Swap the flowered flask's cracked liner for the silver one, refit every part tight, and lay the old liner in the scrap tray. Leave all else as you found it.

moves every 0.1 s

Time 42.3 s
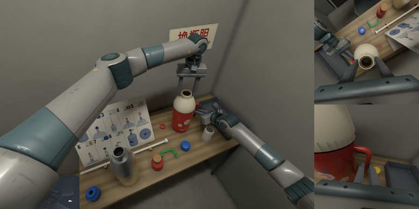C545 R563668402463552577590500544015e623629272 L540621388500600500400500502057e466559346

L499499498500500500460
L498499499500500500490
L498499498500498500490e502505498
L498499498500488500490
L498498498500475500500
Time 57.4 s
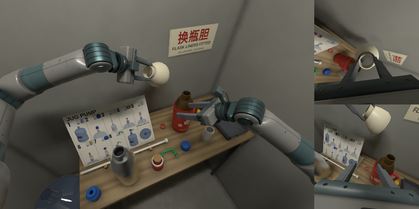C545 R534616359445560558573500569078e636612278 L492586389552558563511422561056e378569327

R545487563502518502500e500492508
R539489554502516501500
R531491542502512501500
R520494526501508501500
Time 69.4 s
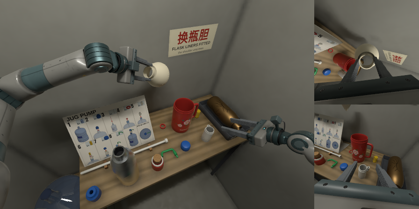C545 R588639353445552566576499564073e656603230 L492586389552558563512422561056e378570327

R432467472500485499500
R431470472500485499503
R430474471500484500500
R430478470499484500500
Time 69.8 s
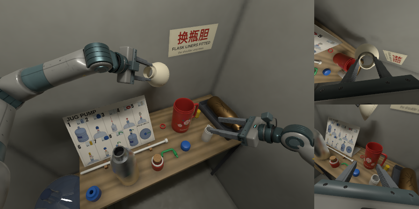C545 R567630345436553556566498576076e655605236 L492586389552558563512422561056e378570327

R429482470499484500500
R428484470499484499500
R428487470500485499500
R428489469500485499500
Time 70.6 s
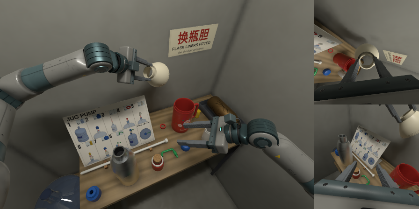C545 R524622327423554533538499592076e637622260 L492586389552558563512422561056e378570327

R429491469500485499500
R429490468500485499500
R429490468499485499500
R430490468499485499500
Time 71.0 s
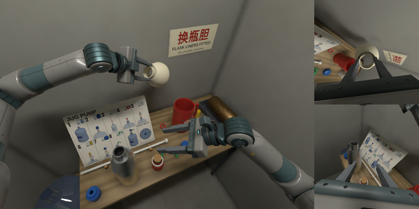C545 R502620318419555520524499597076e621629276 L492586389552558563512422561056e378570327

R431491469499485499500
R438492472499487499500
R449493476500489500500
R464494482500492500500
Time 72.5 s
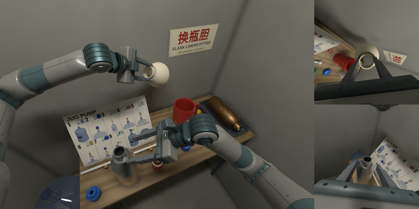C545 R477617307418556504505500600076e597633292 L492586389552558563511422561056e378570327

hold
hold
R492505499
R483512500
R473518500
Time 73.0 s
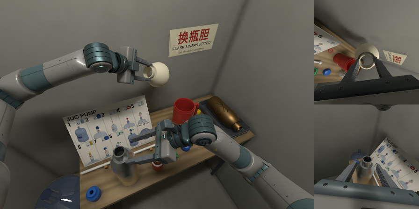C545 R475618307418556504505500600076e595634291 L492586389552558563511422561056e378570327

R468521500
R468521500
R472519500
R481513500
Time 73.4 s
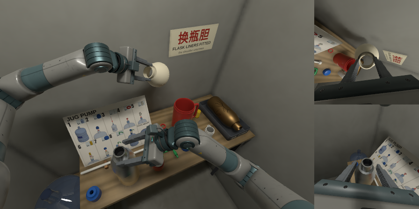C545 R466625308417556504505500600076e587638290 L492586389552558563511422561056e378570327

hold
hold
hold
hold
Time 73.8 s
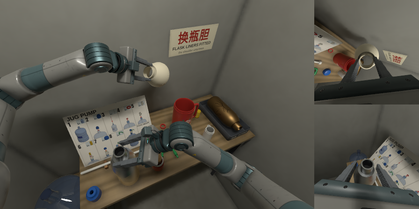C545 R463627308418556504505500600076e585639289 L492586389552558563511422561056e378570327

R501499498500500500460
R501499498500500500460
R501499498500500500460
R501499498500500500490
R501495499500500500490
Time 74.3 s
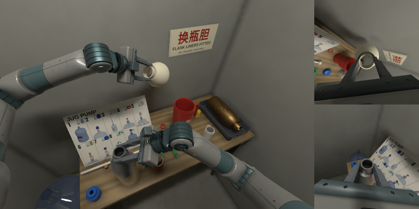C545 R463627308418556504505500600048e585639289 L492586389552558563511422561056e378570327

R501489499500500500490
R503475500500501500500
R505458503501502501500
R513445511501505501500
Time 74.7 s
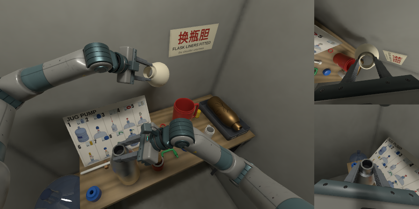C545 R463622308418557505506500600048e583637293 L492586389552558563511422561056e378570326

R523439521501509501500
R532438530501513501500
R537438534501516501500
R539439536501517502500
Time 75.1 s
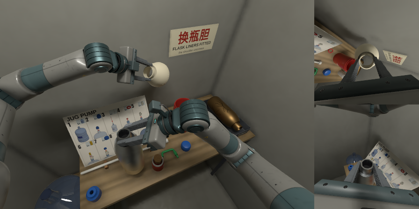C545 R471604316419557514517500599048e584626304 L492586389552557563511422561056e379570326

R540439537501518502500
R540439538501518501500
R540439539501518501500
R541440540501518501500
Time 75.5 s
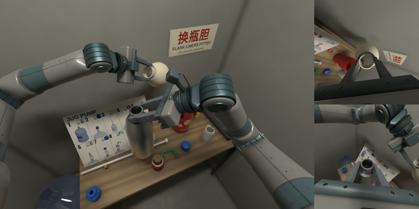C545 R483586328423557529535500594048e588612314 L492586388552557563511422561056e378570326

R543442541501519501500
R546446543501519501500
R548451547501520501500
R551460551501520501500
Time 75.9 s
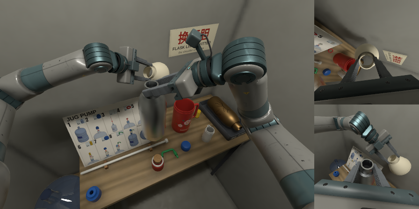C545 R496570341430557543553500585048e595597320 L492586388552557563511422561056e378570326

R553468554501520501500
R555479556501520501500
R556487558501519501500
R556496559501519501500
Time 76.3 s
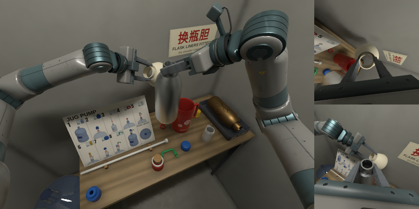C545 R512562359440556557569500572048e604591319 L492586388552558563511422561056e378570326

R556503559500518500500e521506487
R556508559500518500500e518507487
R555510558500518500500
R550510553500517500500
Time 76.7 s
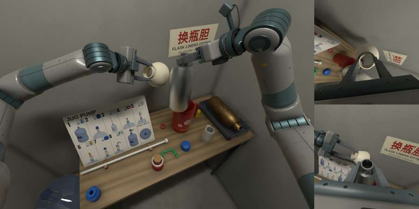C545 R529564378452556567581500558048e610592315 L492586388552558563511422561056e378569326

R541508544500514500500
R530506530500510500500
R517502517
hold
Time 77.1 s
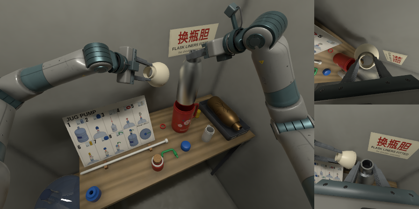C545 R540566389461556573588500547048e613593313 L492586388552558563512422562056e378569326

hold
hold
R500498498
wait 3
R499498497
hold
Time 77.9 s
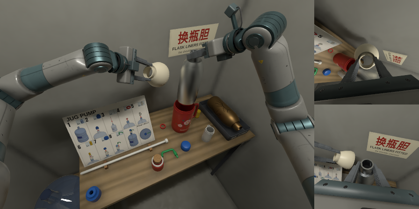C545 R540566390462556573588500547048e613593313 L492586388552558563511422561056e378569326

hold
hold
hold
R501506497
R501514497
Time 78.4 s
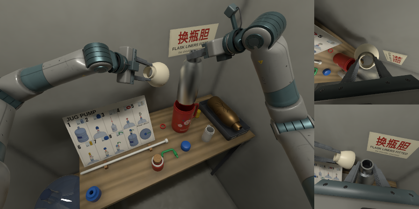C545 R540567390461556573588500547048e613593313 L492586388552558563511422561056e378569326

R501523497
R501528498
R501535498
R501541498
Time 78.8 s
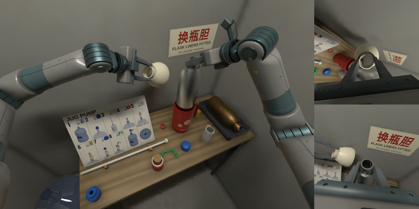C545 R540575390461556573588500547048e614599309 L492586388552558563511422562056e378569326

R500547497
R500551497
R500554497
R501555498
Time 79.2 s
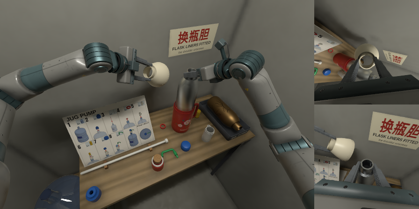C545 R540591390461556574588500547048e616610301 L492586388552558563511422562056e378569326

R501556498
R501555498
R500555498
R500553498
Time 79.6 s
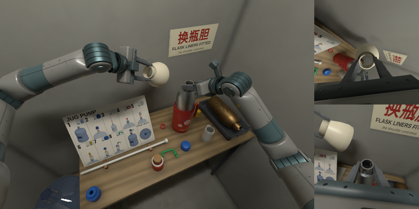C545 R540608390461556574588500547048e616620292 L492586388552558563511422561056e378569326

R500544497
R501534497
R501523497
R500515498
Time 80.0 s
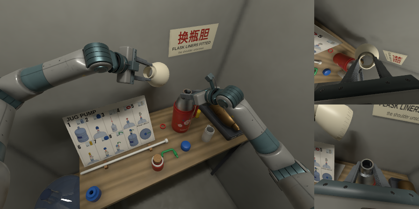C545 R540621390461556573588500547048e616626286 L492586388552558563511422561056e378569326

R500508498
hold
hold
hold
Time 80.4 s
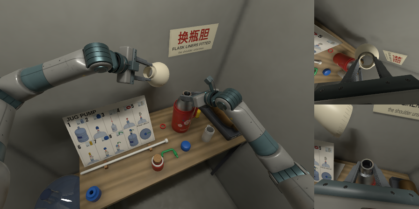C545 R540623390461556573588500547048e616627285 L492586388552558563511422561056e378570326

R500500499500500500524
hold
hold
hold
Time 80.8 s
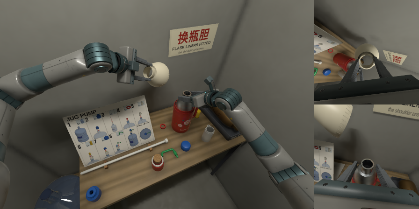C545 R540623390461556573588500547072e616627285 L492586389552558563511422561056e378570326

R502494495
R505485489
R507474477500499500500
R506465462500496500503
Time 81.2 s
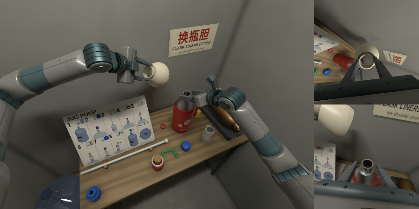C545 R541619387461556573588500547072e617626285 L492586388552558563511422562056e378570326

R498468447499492499506
R484482436499487498500
R473497430498484498504
R465507427498481498500
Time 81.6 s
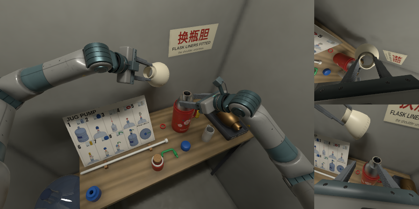C545 R537613368453557567582499557082e623623281 L492586389552558563511422561056e378570327

R462512426498480498504
R461516425498479498500
R462523427498478498503
R465532431498477498500
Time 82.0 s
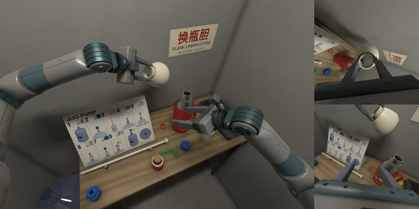C545 R526619346442560555568498574089e626626275 L492586389552558563511422561056e378570327

R468543437498476498500
R472553444498476498500
R477562453498477498500
R482569462498478498500
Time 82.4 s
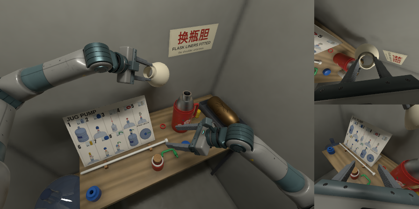C545 R517635330432562538547498588089e628630265 L492586389552558563511422561056e378570327

R486573469498479498500
R489574474498480498500
R491568478498482498500
R493557482498485498500
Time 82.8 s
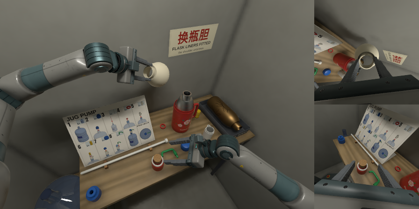C545 R513657323427564522528499596089e629632258 L492586389552558563512422561056e378570327

R496540487499489499500
R498523492
R499510495
hold
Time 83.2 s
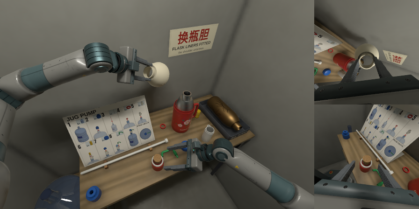C545 R513665320426565516521500598089e628633257 L492586389552558563511422561056e378570327

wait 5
R500499500
hold
hold
hold
hold
R492506500
